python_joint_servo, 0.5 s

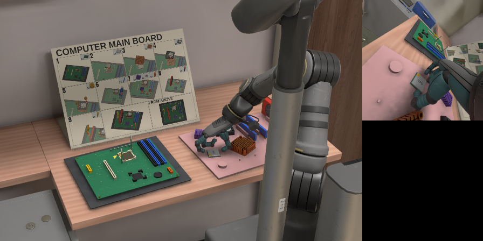R joints 44 24 37 114 32 47 -106, 438 34 881, 0 0 -100, 27 96 0, 31, tips 12 10 91, 13 69 91, 5 37 63. Torso joints 502. Base. Camera -779 674 1831, 78 -34 -52, -40 -92 1
arm.servo_j([0.767, 0.419, 0.644, 1.984, 0.552, 0.826, -1.847])
arm.gripper.move(0.031)
arm.move_thumb(0.012, 0.010, 0.091)
arm.move_index(0.013, 0.069, 0.091)
arm.move_middle(0.005, 0.037, 0.063)
torso.move(0.502)
base.move(0.000, 0.000, 0.000)

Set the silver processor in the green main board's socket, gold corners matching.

arm.servo_j([0.773, 0.436, 0.650, 1.987, 0.544, 0.810, -1.852])
arm.move_thumb(0.012, 0.010, 0.090)
arm.move_middle(0.006, 0.037, 0.063)
